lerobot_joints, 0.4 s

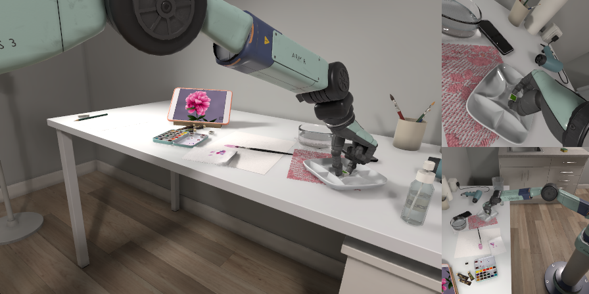R joints -19 76 16 31 -34 40 28, 801 327 763, 0 0 -100, 99 16 0, 6, tips 15 32 124, 16 62 125, 6 45 63, -10 42 56, -22 42 51. Camera 390 -219 1019, 18 93 -33, 98 -17 4
{"j1.pos": -19.4, "j2.pos": 75.9, "j3.pos": 16.1, "j4.pos": 30.9, "j5.pos": -33.6, "j6.pos": 40.0, "j7.pos": 28.3, "grip.pos": 7, "thumb_x.pos": 15.0, "thumb_y.pos": 32.3, "thumb_z.pos": 124.4, "index_x.pos": 16.0, "index_y.pos": 62.5, "index_z.pos": 125.3, "middle_x.pos": 6.1, "middle_y.pos": 45.0, "middle_z.pos": 62.6, "ring_x.pos": -10.3, "ring_y.pos": 41.8, "ring_z.pos": 56.2, "little_x.pos": -21.9, "little_y.pos": 41.5, "little_z.pos": 51.3}

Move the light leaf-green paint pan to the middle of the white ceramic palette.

{"j1.pos": -19.3, "j2.pos": 75.4, "j3.pos": 16.2, "j4.pos": 31.0, "j5.pos": -33.5, "j6.pos": 40.4, "j7.pos": 28.2, "grip.pos": 13, "thumb_x.pos": 15.0, "thumb_y.pos": 27.9, "thumb_z.pos": 124.4, "index_x.pos": 15.5, "index_y.pos": 65.8, "index_z.pos": 125.4, "middle_x.pos": 6.1, "middle_y.pos": 45.0, "middle_z.pos": 62.5, "ring_x.pos": -10.5, "ring_y.pos": 41.4, "ring_z.pos": 56.0, "little_x.pos": -21.2, "little_y.pos": 40.7, "little_z.pos": 51.4}
